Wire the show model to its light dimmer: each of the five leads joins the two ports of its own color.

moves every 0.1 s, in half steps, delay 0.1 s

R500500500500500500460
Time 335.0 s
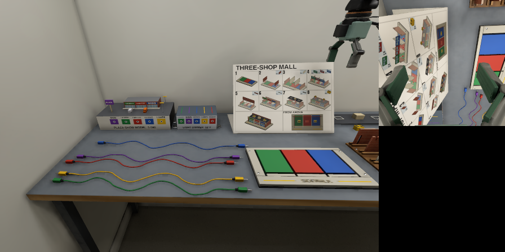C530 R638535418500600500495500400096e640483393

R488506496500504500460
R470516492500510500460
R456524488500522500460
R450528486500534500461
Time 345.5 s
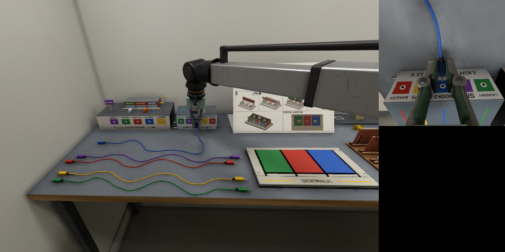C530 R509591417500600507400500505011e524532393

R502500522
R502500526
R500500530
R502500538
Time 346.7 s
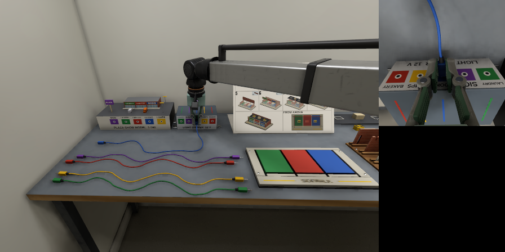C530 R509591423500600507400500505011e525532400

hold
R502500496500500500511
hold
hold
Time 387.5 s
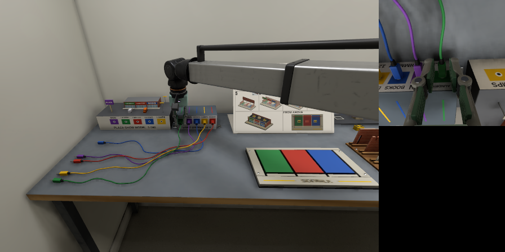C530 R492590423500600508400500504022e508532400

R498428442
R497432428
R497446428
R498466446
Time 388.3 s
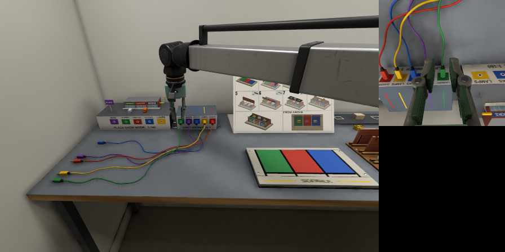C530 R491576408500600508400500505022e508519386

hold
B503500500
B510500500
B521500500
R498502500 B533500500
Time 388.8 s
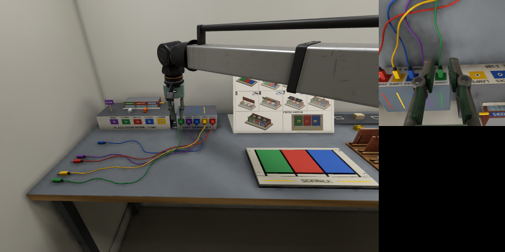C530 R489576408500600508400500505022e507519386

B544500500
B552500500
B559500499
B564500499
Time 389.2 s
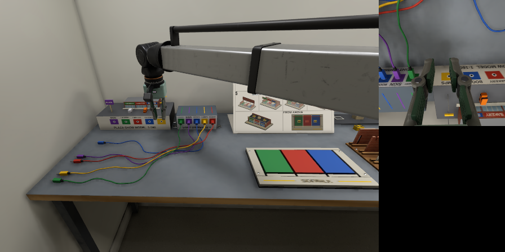C530 R469576409500600508400500505022e489519386

B567500500
B567500500
B566500500
B563500500
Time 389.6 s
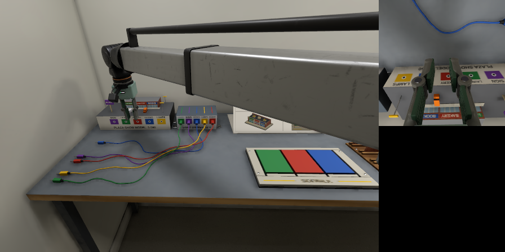C530 R441576411500600508400500505022e462519388

B558500500
B551500499
B542500499
B532500500
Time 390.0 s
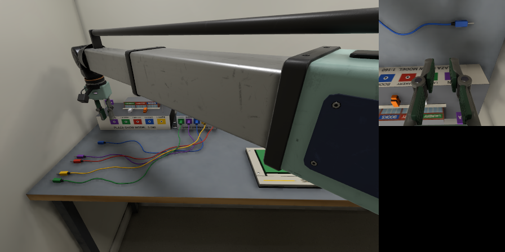C530 R417576412500600508400500505022e436519389

B521500500
B510500500
hold
hold
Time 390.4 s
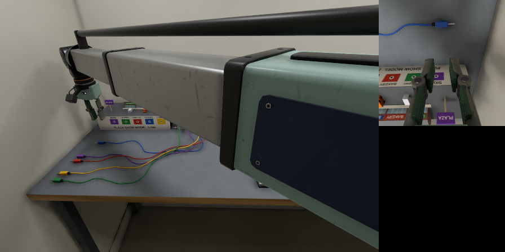C530 R409576413501600508400500505022e426519390

hold
hold
hold
R500504496500492500500
R500506492500480500500
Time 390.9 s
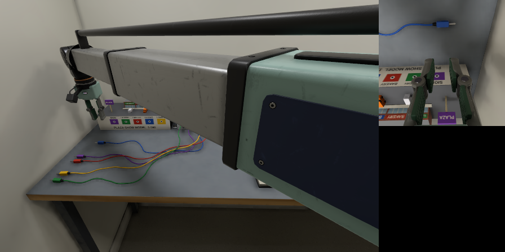C530 R410576413500600508400500505022e427519390

R500510488500468500500
R500510488500458500500
R500512488500454500500
R500512490500450500500
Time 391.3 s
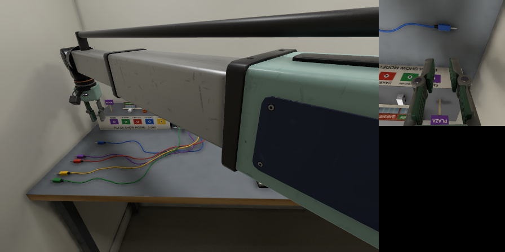C530 R410577411499600508401500490022e427520388

R500512490500450500500
R500512490500450500500
R500512490500450500500
R500514490500450500500
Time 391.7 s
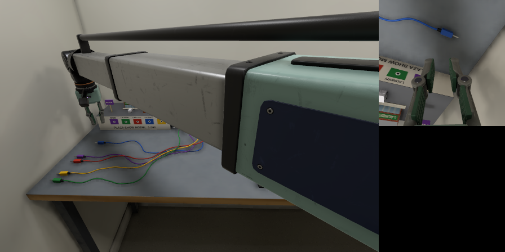C530 R410579409497600507408500462022e429522387

R500514492500450500500
R500514492500450500500
R500514492500450500500
R500514492500450500500
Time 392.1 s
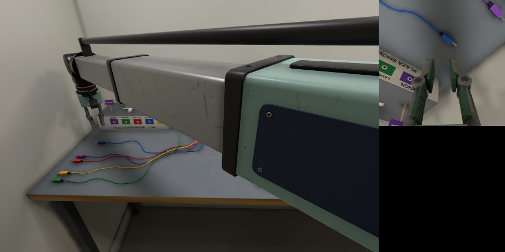C530 R410581408495600506422500437022e430524386

R500514494500450500500
R500514494500450500500
R500514494500452500500
R500514494500452500500
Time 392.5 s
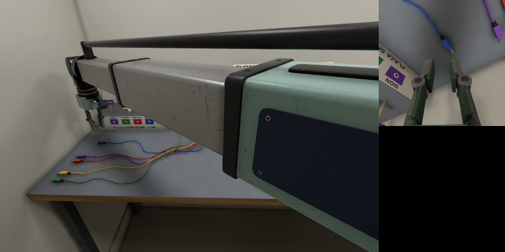C530 R410584407493600504444500417022e431526386

R500514494500450500500
R500514494500450500500
R500514494500454500500
R500516496500458500500
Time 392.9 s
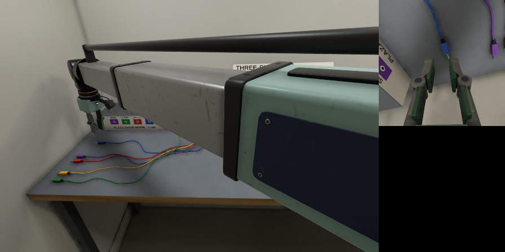C530 R410586406492600502470500405022e431528386

R500520494500468500500
R500526494500478500500
R500520494
hold
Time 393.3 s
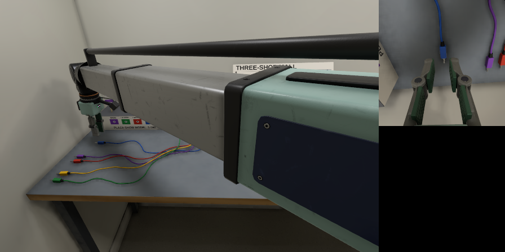C530 R410589405492600501490500401022e431531386

hold
R500500500
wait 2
R502522500500498500500
R502542500
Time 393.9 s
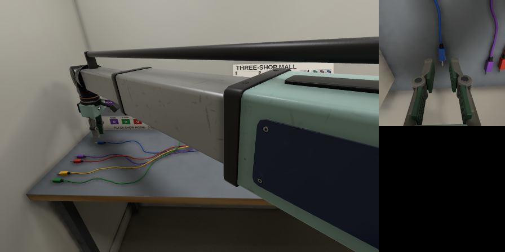C530 R410591404492600501492500400022e431532386

R502556500
R500552500500498500500
R500536500
R500520500
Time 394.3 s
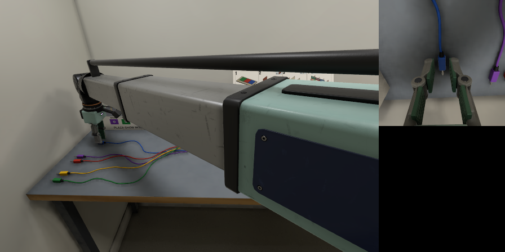C530 R410598404492600501493500400022e431539386

hold
hold
R500500500500500500478
R500500500
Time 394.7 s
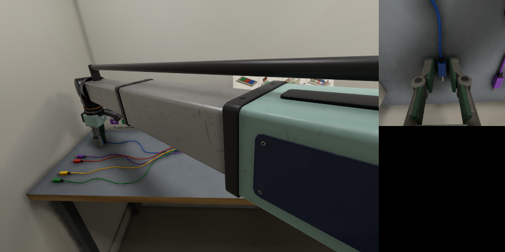C530 R410601404492600501493500400022e431541386

hold
hold
hold
hold
R508480502500504500500
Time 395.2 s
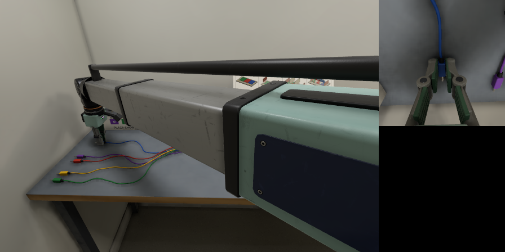C530 R410601404492600501493500400011e431541386

R514458504500510500500
R520444506500522500500
R522444508500534500500
R526450508500542500500
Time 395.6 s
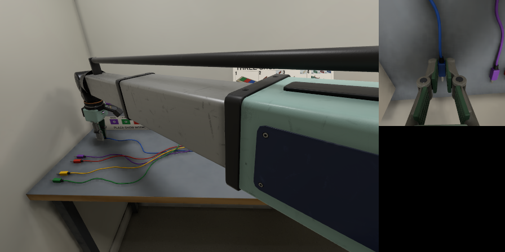C530 R412594405492600501486500401011e433536386

R530454510500546500500
R536458510500548500500
R540466512500548500500
R546476512500548500500
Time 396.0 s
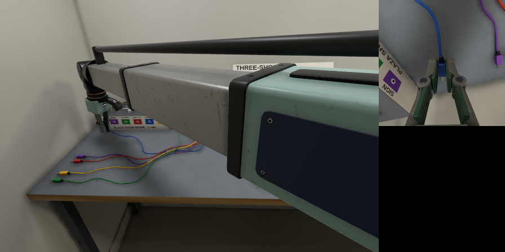C530 R417587406493600503460500408011e437529386

R548482514500548500500
R552488514500548500500
R554492514500548500500
R554498514500548500500
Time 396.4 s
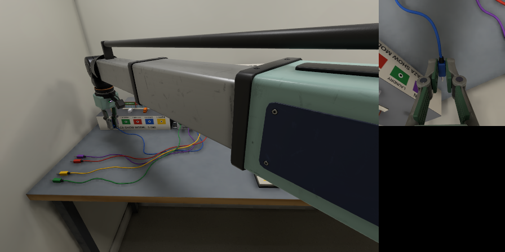C530 R425584409494600505436500423011e444526386

R554498514500546500500
R554500514500546500500
R554500516500548500500
R554500514500548500500
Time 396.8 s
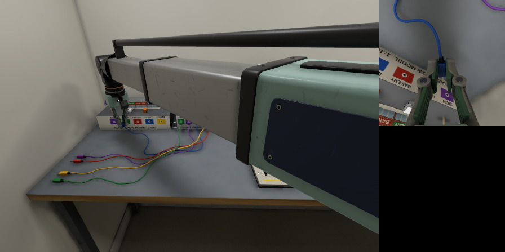C530 R434583411495600507418500443011e452525387

R552500514500548498500
R554500514500548498500
R554502516500548500500
R554506516500548500500
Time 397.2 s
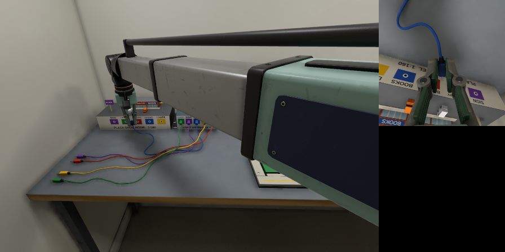C530 R443583413498600508405500468011e459525389

R552510516500546500500
R546516516500544500500
R540524516500538500500
R528532516500528500500
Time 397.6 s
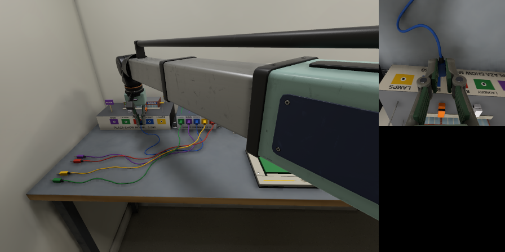C530 R452585416499600508400500494011e466527390

R518538514500518500500
R510530512
hold
hold
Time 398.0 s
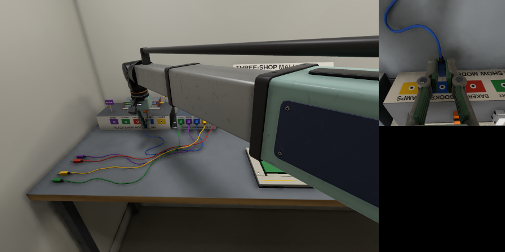C530 R455591418500600508400500505011e469531392

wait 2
R500500506
R502500510
R502500516
R502500518
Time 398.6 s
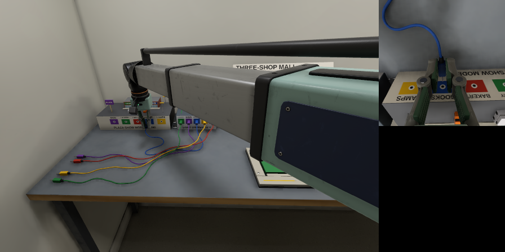C530 R455591419500600508400500505011e469532393

R500500518
R500500520
R500500524
R500500530
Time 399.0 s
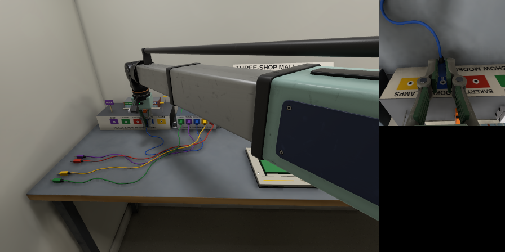C530 R455591422500600508400500505011e469532396

R502500536
R502500542
R500500538
R500500528
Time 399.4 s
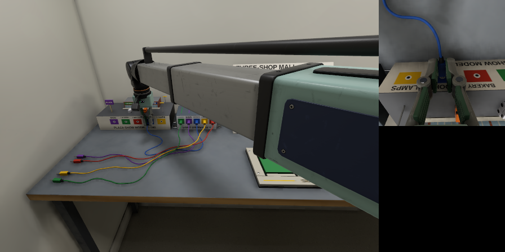C530 R456591425500600507400500504011e469532401

R498502510
R498502496
R498502492
R500500494
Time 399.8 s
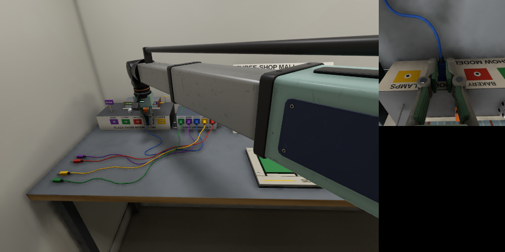C530 R455591426500600507400500504011e469532401

hold
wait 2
R502500494498500500511
hold
hold
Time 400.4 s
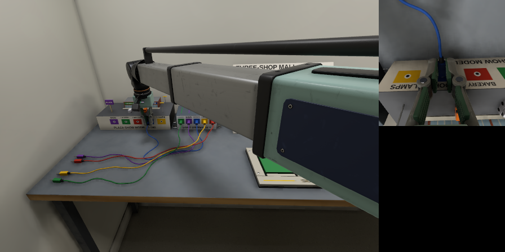C530 R456591426500600508400500504011e469532400

R500500498
R496488496
R494466486500496500500
R484450474500486500500
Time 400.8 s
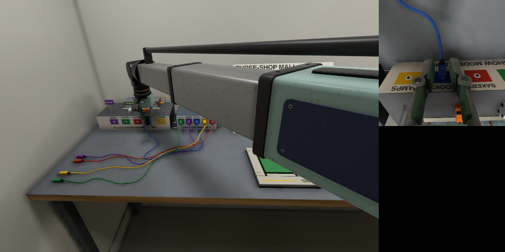C530 R456591425500600508400500504022e469532399

R470450462500472500500
R456462456500462500500
R448476454500456500500
R444486454500452500500
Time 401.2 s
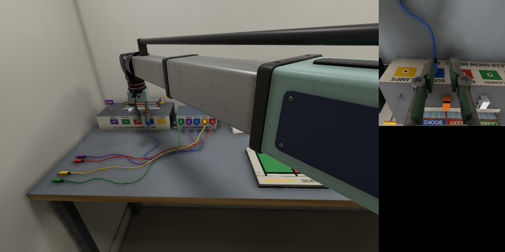C530 R451583419499600508400500492022e466525394

R440494454500450500500
R440500456500450500500
R440500456500452500500
R440500456500452500500
